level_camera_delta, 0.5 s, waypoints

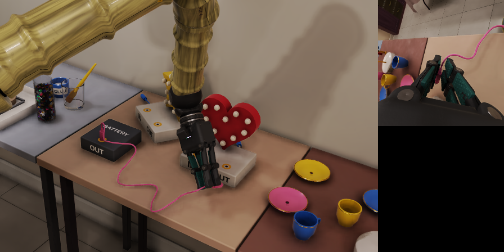R 90 753 979, 29 72 -64, -64 64 43, 13. Camera 819, 3 52 86, 100 -5 0

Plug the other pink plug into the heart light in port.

R466469578452450509487
